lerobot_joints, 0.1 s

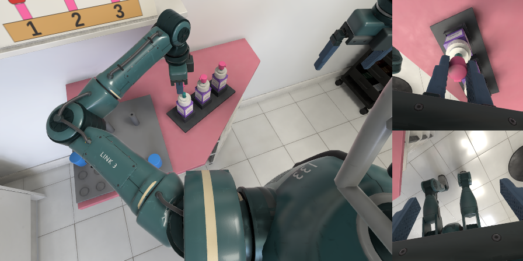R joints 129 38 -100 104 -57 97 -115, 392 -140 357, 0 0 -100, 0 -100 0, 110. L joints 83 54 -72 102 88 -103 142, 459 269 201, 0 0 -100, 100 8 0, 23. Torso joints 367. Base. Camera 54 235 705, 44 -2 -90, -4 -100 1
{"right_j1.pos": 128.5, "right_j2.pos": 37.6, "right_j3.pos": -99.9, "right_j4.pos": 103.8, "right_j5.pos": -57.3, "right_j6.pos": 96.7, "right_j7.pos": -114.5, "right_grip.pos": 100, "left_j1.pos": 83.0, "left_j2.pos": 54.4, "left_j3.pos": -72.3, "left_j4.pos": 102.4, "left_j5.pos": 88.5, "left_j6.pos": -102.6, "left_j7.pos": 141.9, "left_grip.pos": 21, "t1.pos": 366.9, "forward.pos": 0.0, "left.pos": 0.0, "turn_left.pos": 0.0}

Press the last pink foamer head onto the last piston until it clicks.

{"right_j1.pos": 128.5, "right_j2.pos": 37.6, "right_j3.pos": -99.8, "right_j4.pos": 103.8, "right_j5.pos": -57.3, "right_j6.pos": 96.6, "right_j7.pos": -114.5, "right_grip.pos": 100, "left_j1.pos": 82.7, "left_j2.pos": 52.3, "left_j3.pos": -72.6, "left_j4.pos": 101.0, "left_j5.pos": 87.7, "left_j6.pos": -102.1, "left_j7.pos": 142.5, "left_grip.pos": 13, "t1.pos": 366.8, "forward.pos": -0.1, "left.pos": 0.1, "turn_left.pos": 0.0}
